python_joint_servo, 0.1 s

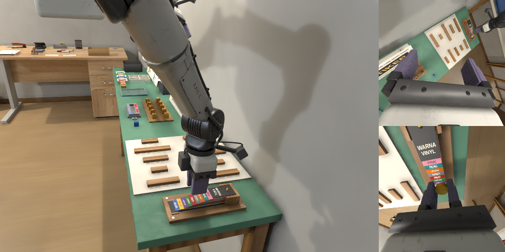R joints 50 80 -106 103 62 -39 -142, 273 -499 67, 0 1 -100, 0 -100 -1, 24. L joints 39 33 -50 141 51 -84 -136, 362 35 372, 29 -61 -74, -67 -68 30, 94. Torso joints 529. Base. Camera 84 -975 465, 29 86 -42, 95 -29 6
right.servo_j([0.864, 1.396, -1.857, 1.802, 1.084, -0.675, -2.481])
right.gripper.move(0.024)
left.servo_j([0.682, 0.569, -0.881, 2.460, 0.892, -1.457, -2.379])
left.gripper.move(0.094)
torso.move(0.529)
base.move(0.000, 0.000, 0.000)

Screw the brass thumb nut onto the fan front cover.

right.servo_j([0.936, 1.306, -1.855, 1.709, 1.174, -0.726, -2.533])
right.gripper.move(0.015)
